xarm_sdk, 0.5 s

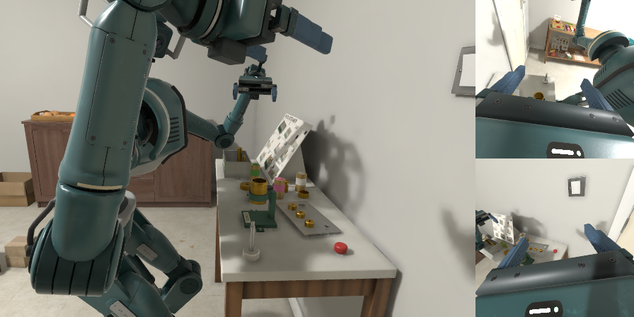R 329 -416 1253, 84 50 -21, 52 -85 5, 110. L 368 73 1161, -14 -93 -33, -99 15 1, 110. Base. Camera 220 -830 1208, 11 96 -26, 99 -10 4
right.set_servo_cartesian([328.8, -415.7, 1253.2, 167.0, -77.4, 43.9])
right.set_gripper_position(850)
left.set_servo_cartesian([368.1, 72.6, 1161.3, 178.0, -70.5, -96.7])
left.set_gripper_position(850)
base.move(0.0, 0.0, 0.0)

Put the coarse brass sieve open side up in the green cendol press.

right.set_servo_cartesian([328.4, -415.2, 1253.6, 166.8, -77.4, 44.0])
left.set_servo_cartesian([367.4, 73.1, 1161.2, 178.2, -70.5, -96.8])
base.move(14.5, -14.5, -0.9)
